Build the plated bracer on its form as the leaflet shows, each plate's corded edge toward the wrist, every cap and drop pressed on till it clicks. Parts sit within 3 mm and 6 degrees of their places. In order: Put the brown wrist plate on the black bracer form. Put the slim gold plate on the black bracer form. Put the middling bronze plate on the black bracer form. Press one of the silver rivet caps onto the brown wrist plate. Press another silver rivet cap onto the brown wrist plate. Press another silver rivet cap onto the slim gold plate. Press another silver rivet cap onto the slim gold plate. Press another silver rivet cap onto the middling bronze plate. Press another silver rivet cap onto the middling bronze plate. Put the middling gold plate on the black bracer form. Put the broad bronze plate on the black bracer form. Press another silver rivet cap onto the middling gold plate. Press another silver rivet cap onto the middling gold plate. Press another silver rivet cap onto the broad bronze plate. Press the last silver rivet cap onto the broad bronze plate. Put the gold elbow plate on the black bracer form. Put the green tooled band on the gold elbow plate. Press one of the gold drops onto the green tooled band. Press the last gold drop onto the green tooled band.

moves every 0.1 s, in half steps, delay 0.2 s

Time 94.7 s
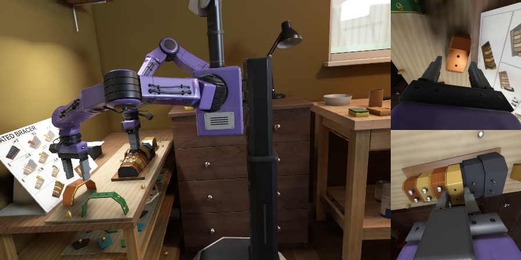C513 R426581544500600500505500600039e471472591 L388586477500600500406500535064e452507428

hold
hold
R499500502
hold
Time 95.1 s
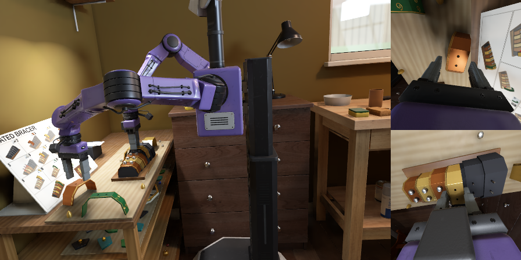C513 R426581544500600500505500600039e473470586 L388586477500600500406500535064e452507428

hold
R499504502
R499510504499500502500
R499516504 L499510502
R499518502 L497522503
R500516500 L497528503
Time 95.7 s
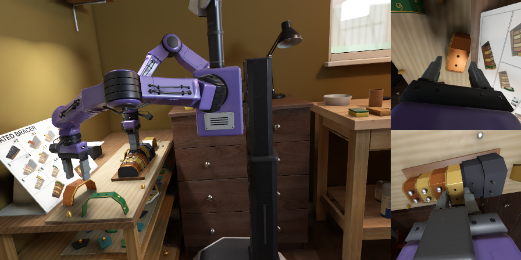C513 R426582545500600500505500600039e473471586 L388586477500600500406500535064e452507428

R500514500 L497526501
L497518501
hold
L499504502
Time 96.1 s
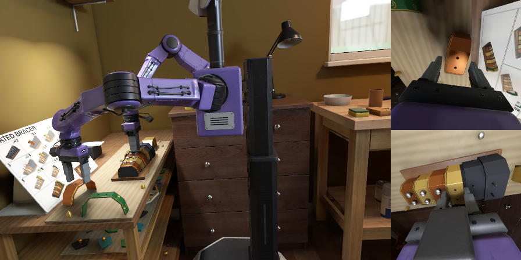C513 R425584545499600499505501600039e472472586 L388590477500600500406500535064e451509429

hold
hold
R500502500500500500510 L500500500500500500473
hold
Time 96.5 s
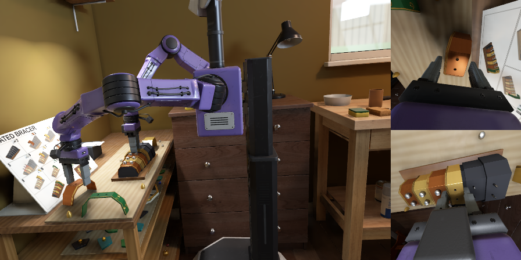C513 R425585545499600500505501600039e472472585 L388591477500600500406500535064e451509429

R501502503
hold
hold
L500500500500500500495
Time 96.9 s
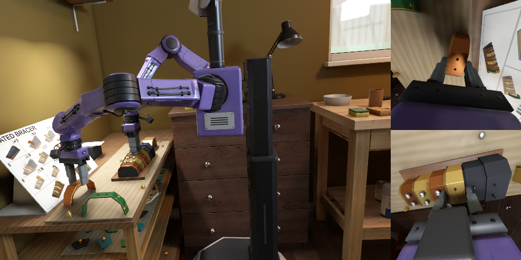C513 R425585545499600500505500600048e472472585 L388591477500600500406500535041e451509429

hold
hold
hold
R500500500 L501498503
R500494500 L503486505500502500490
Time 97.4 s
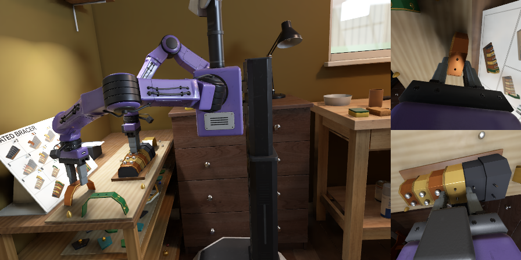C513 R425585545499600500505500600048e472472585 L388591477500600500406500535038e451509429

R501482503 L506470513500504500490
R501458509500496500500 L517446531500514500500
R503450511500494500500 L521442539500518500504
L516458533
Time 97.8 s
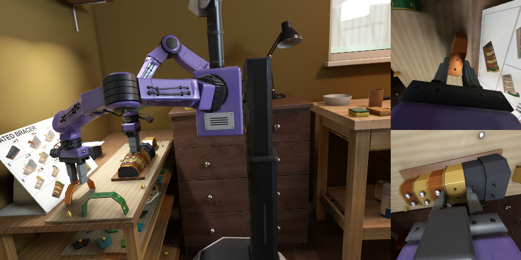C513 R426583545499600500505500600049e473471586 L388588478500600500407500536033e452507429

hold
R499494502 L502494507500504500500
L500500500
hold
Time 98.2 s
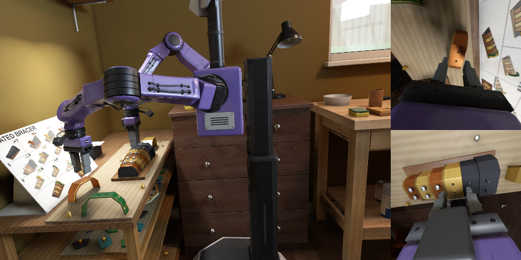C513 R426578547499600500503501600049e475468588 L391582483500600500410500543037e452505430

hold
L497508495500498500527
L493518489501496498500
L493526489
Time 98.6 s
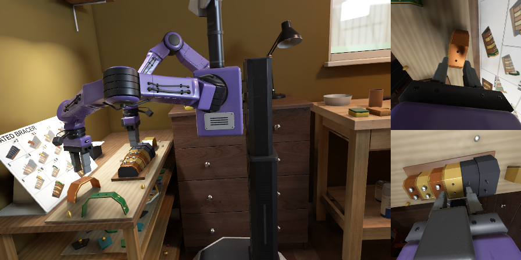C513 R426578546499600500503500600049e475468588 L391582483500600500410500543037e452505430

L496530494
L501532498500498500500
L502534501
L500530500
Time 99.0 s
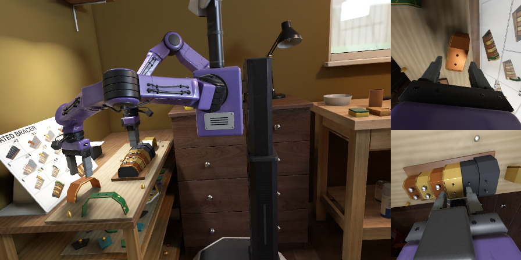C513 R426578546499600500503500600049e475468588 L390586481501600500409501542064e451507430

L500524500
L500516500
hold
hold
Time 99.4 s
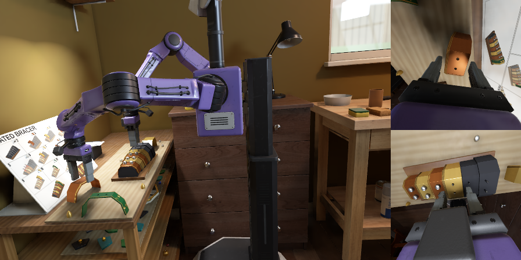C513 R426578546499600500503500600049e475468588 L390590481501600500409501541064e451509430

L500500500
L500500500500500500471
hold
hold
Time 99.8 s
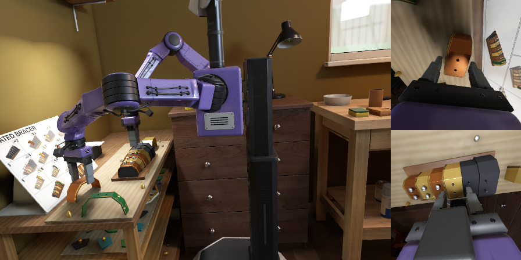C513 R426578546499600500503500600049e475468588 L390591481501600500409500541055e450509430

hold
hold
L500502500500500500494
hold
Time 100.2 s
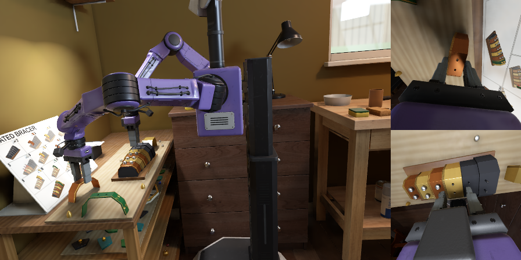C513 R426578546499600500503500600049e475468588 L390591481500600500409500541038e450509430

hold
hold
R501496504500498500500 L500498500
R502492513500494500500 L500494500500500500496
R506488538500482500500 L500486500500502500509
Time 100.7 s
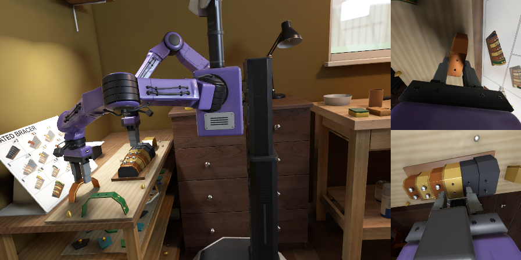C513 R426577547499600500502500600049e475468589 L390591481500600500409500541035e450509430

R511488567500468500477 L503476505500502500490
R516490602500452500500 L510456520500510500500
R523496628500440500500 L520436541500518500500
R524500643500434500500e530502630 L533418566500530500500
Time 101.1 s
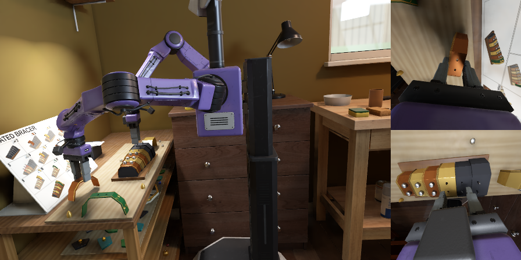C513 R427576555499600499488500599026e477466597 L390588482500600500410500543033e451507430

R522504623501442498500e530508613 L534424568500530500504
R516504579e520510574 L526450549
R509504537503482499500
hold
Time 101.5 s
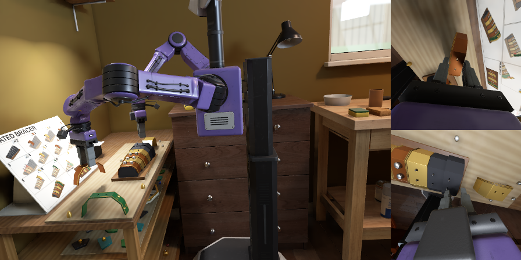C513 R430576575499600498458501591026e481467615 L395576492500600500417500555035e451502432

R500500500 L501500498500502500500
hold
hold
hold
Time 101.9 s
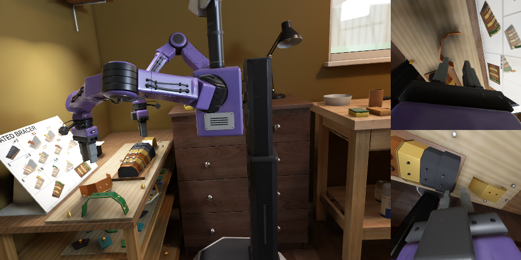C513 R430576576500600500455500589026e481467616 L395576492500600500418500557035e451501433

L500496500500498500500
L500494500501496498500
L504490501503490497500
L507488504505482497479
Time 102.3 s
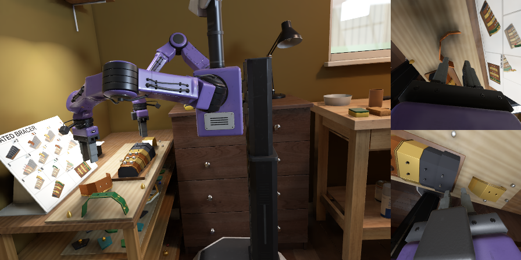C513 R430576576500600500455500590026e481467616 L395575492500600500417500556035e451501433

L510494508508474496500
L511500510508468494500
L513506511511464493500
L513508511511462493500
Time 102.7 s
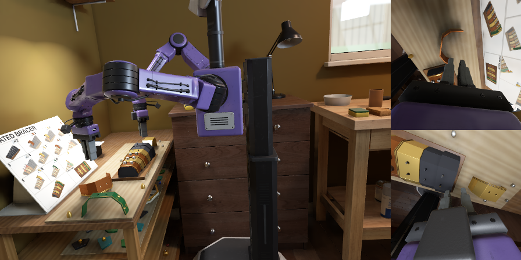C513 R430576576500600500455500590026e481467616 L396574493502600503411500546014e451501431

L513510511513460494500
L513510513513460494500
L513510513512460496500
L513510511512460496500
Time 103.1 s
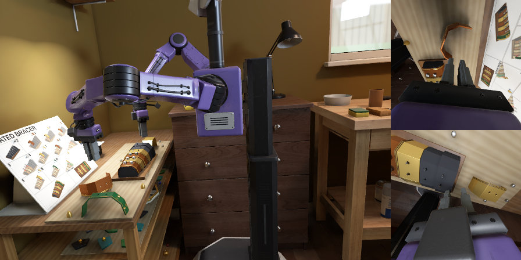C513 R430576576500600500455500590026e481467616 L398575495504599511403501526014e452504429

L513508513513462498500
L511508512513462498500
L511508512513462498500
L511510510513460498500
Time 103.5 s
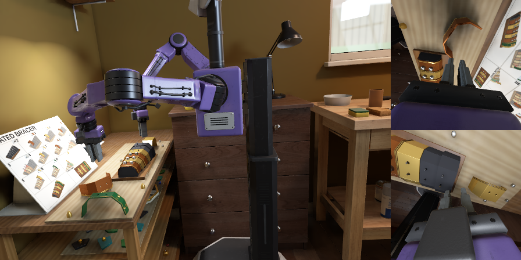C513 R430576576500600500455500590026e481467616 L400577497502598518400501505014e454506426

L511508512515460501500
L509508511515460501500
L509508511515462501500
L509510509515462501500
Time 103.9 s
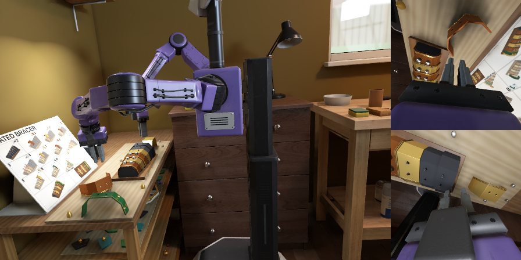C513 R430576576500600500455500590026e481467616 L402578499497597525402502483014e457509423

L509508511514462503500
L509508511511460504500
L509508511511460504500
L508508509513460504500
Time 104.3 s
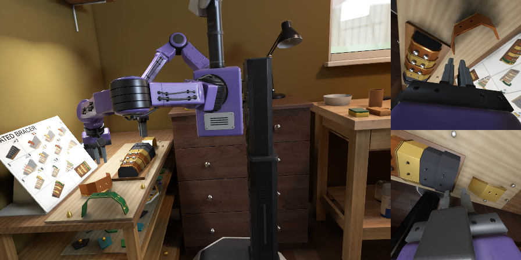C513 R430576576500600500455500590026e481467616 L403580501490595531407503462014e460511419

L509508511513462506500e516522482
L510508514513464506500e518552479
Re500500500 L512510521509474505500e513588485
L509510518507480504500e518618489
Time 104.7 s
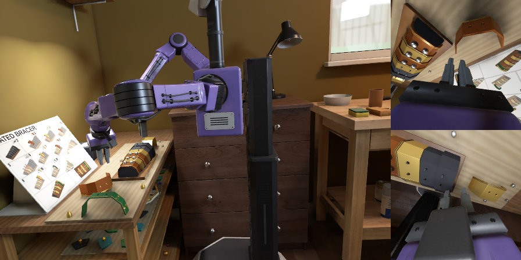C513 R430576576500600500455500590026e481467616 L404581503481592534418503444014e462515416

L502510501505480504500e525626496
L496514488503482503500e530602493
L494520485e522568499
L497522491502494501500e513536500
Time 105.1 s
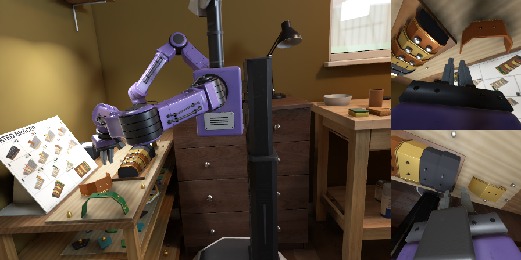C513 R430576576500600500455500590026e481467616 L405583504475590534424504435014e465533415

L499522497
L500516500
L500512500
hold
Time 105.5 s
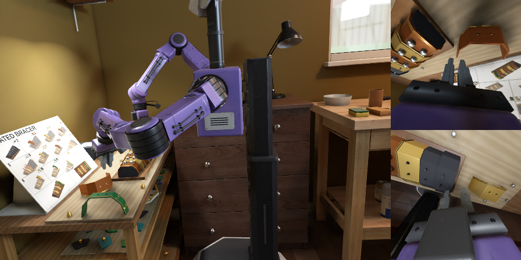C513 R430576576500600500455500590026e481467616 L405586503474590534426504433014e467537415

hold
hold
hold
L499512502500498500500
L499522502
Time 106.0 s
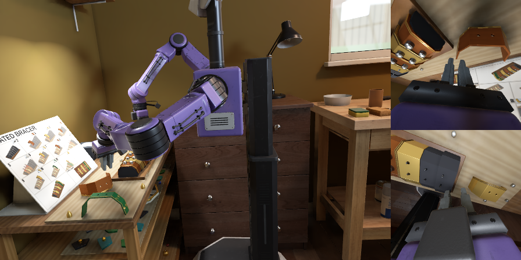C513 R430576576500600500455500590026e481467616 L405587503474590535426504433014e467537415

L499532502
L498532499
L498526499e506516502
L500520500
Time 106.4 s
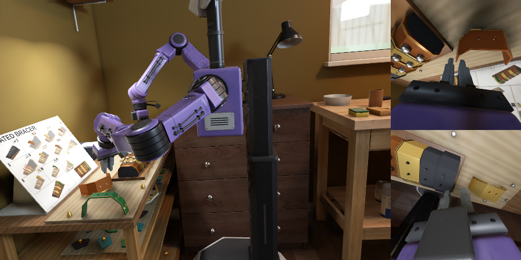C513 R430576576500600500455500590026e481467616 L405591503474590534427504432014e467539415

L500512500
L500508500
hold
L500502500
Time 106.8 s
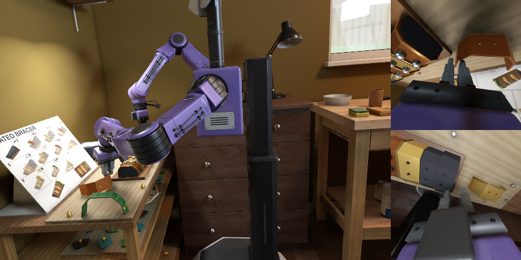C513 R430576576500600500455500590026e481467616 L405594503473590534427504432014e468541416

L500500500500500500486
hold
hold
hold
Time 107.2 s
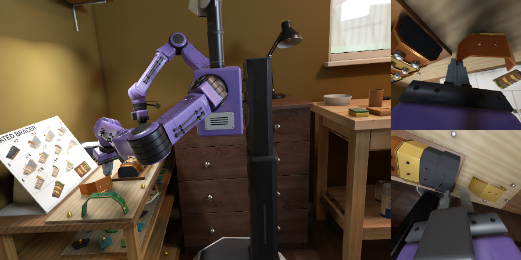C513 R430576576500600500455500590026e481467616 L405594503473590534427504432002e468541416

hold
hold
L502500501500500500507
hold
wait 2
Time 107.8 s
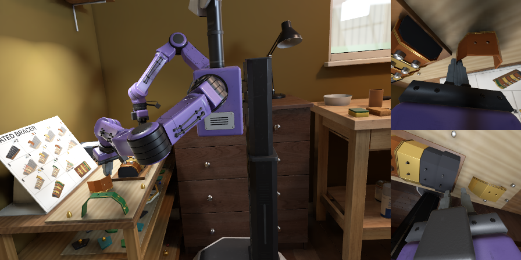C513 R430576576500600500455500590026e481467616 L405594503473590534427504432002e468541416

hold
L500492500500500500508
L501482498
L501460496497500497500
L504444495492502491500
L507444492485504482500
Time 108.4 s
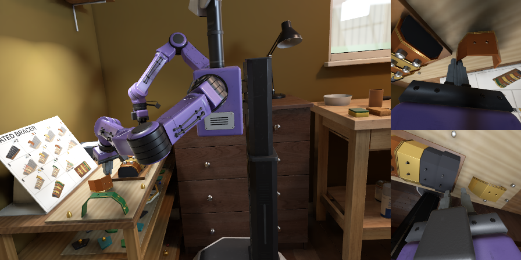C513 R430576576500600500455500590026e481467616 L405592503474590534427504432002e468540416

L511456487477506475500
L516476484471506467500
L517494480468506462500
L519506481467506461500
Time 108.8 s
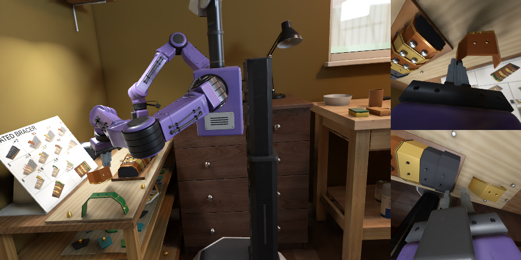C513 R430576576500600500455500590026e481467616 L406584501485596525426506433002e463536419

L518512479467508459500
L520514479465508461500
L518514479465508461500
L518514479465508461500
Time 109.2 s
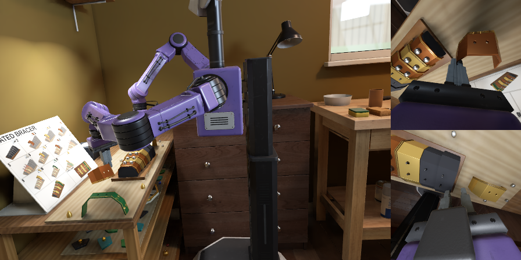C513 R430576576500600500455500590026e481467616 L409586498508599508425511435002e455533426

L518512479465508461500
L518512479467506461500
L518510479467506461500
L516510478467506461500
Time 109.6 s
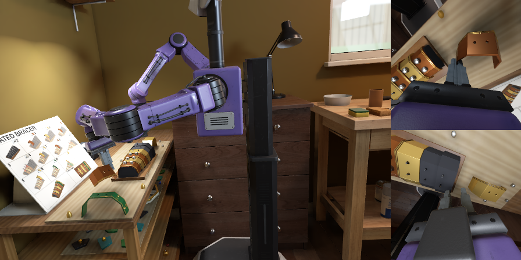C513 R430576576500600500455500590026e481467616 L412588495529595489425516436002e448529435

L516508478465508461500
L516508478467508461500
L515508480467508461500
L512512483473506468500
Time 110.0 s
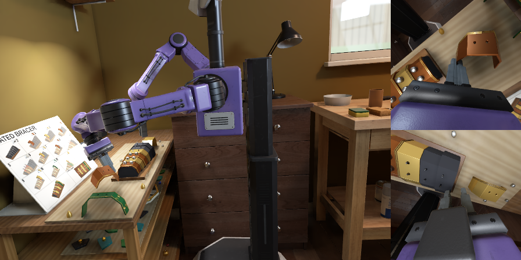C513 R430576576500600500455500590026e481467616 L415590491549583471427521435002e442525445

L508518488479504476500
L504522493486502485500
L504526495
L503522497
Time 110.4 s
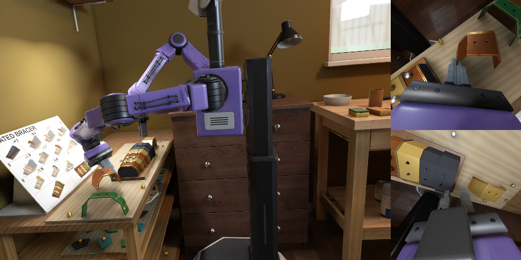C513 R430576576500600500455500590026e481467616 L417592489560569460429524434002e439524455

L501516498
L500508500
hold
hold
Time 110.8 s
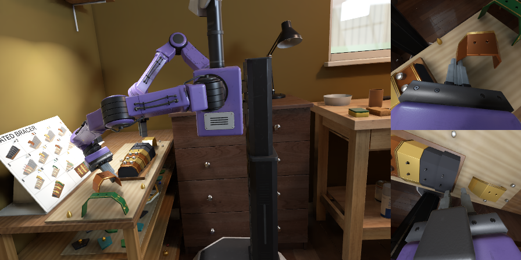C513 R430576576500600500455500590026e481467616 L417595488561568459429524434002e439525457

hold
L500508500503500497500
L502516501506500494500
L502520501
L501518503
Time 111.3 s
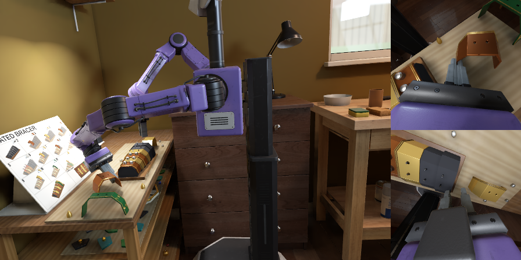C513 R430576576500600500455500590026e481467616 L417596488562568460429526434002e439526457

L499512502
L500508500500500500516
hold
hold
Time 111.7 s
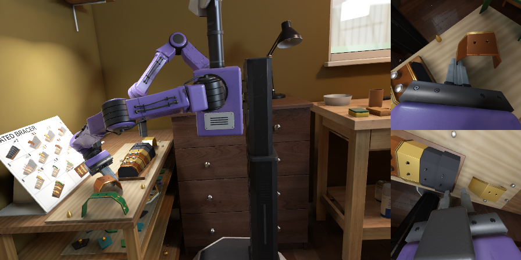C513 R430576576500600500455500590026e481467616 L417599489563567461429528435018e439528458

hold
hold
L499498502
L497494503
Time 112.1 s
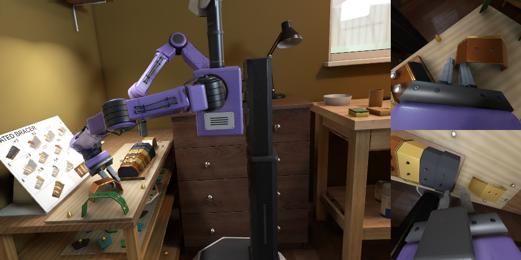C513 R430576576500600500455500590026e481467616 L417599489563567461429528435018e439528458

L489488507
L484482511
L475472517
L468464521
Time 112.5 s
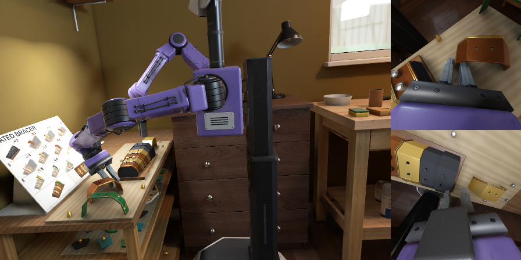C513 R430576576500600500455500590026e481467616 L416597489563567461429528435018e438527459

L473464516
L484468509502502501500
L494466500503506503500
L498462493504512506500
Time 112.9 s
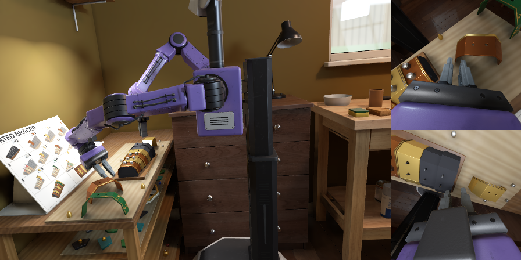C513 R430576576500600500455500590026e481467616 L411592492562568461429528435018e437524464

Re500502500 L497462489506520508500e503458472
L498466487509526511515
L497472484510528514500
L495478484512530515522
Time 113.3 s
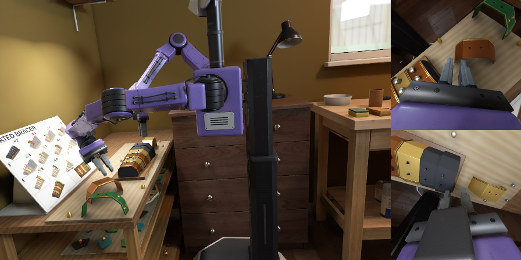C513 R430576576500600500455500590026e481467616 L411587491556571458423526442027e438518460

L495482484512530515500
L495488484513532513515
L497492484513532513500
L497494484513532511500
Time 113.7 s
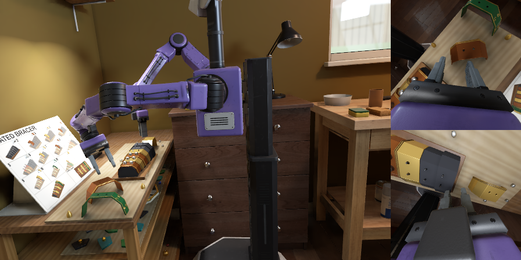C513 R430576576500600500455500590026e481467616 L410583488542578454412523458064e439514453

L497496484515532511500
L497498484516532510500
L496498486516532510500
L496498486516532510500
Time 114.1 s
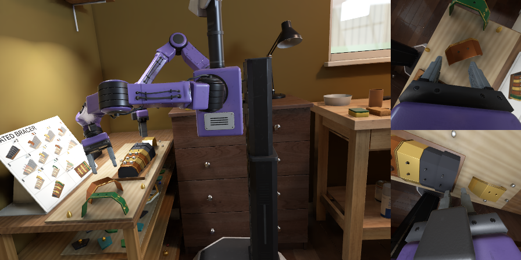C513 R430576576500600500455500590026e481467616 L410583485529584454405520476064e442513446

L496498486516532508500
L496496486516532508500
L498496487517532506500
L497496489517530506500
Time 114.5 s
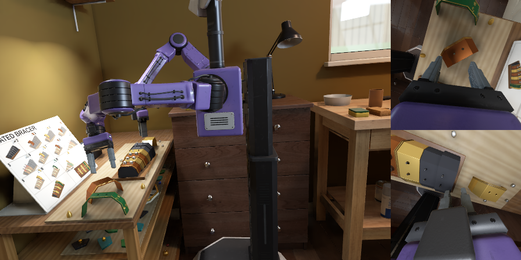C513 R430576576500600500455500590026e481467616 L409583483517589458401516495064e445513439

L499498489518530504500
L499498489520532504500
L500498487520532504500
L500498487518532502500
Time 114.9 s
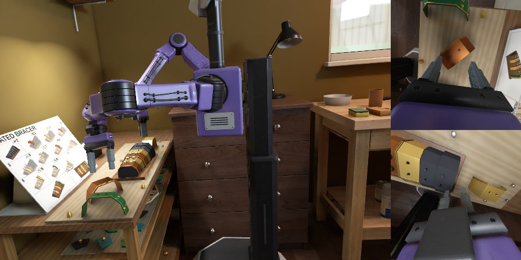C513 R430576576500600500455500590026e481467616 L409582481507593465402513514064e449513432

L500496487518532502500
L499496489519532500500
L499496489519532500500
L501496490518532497500
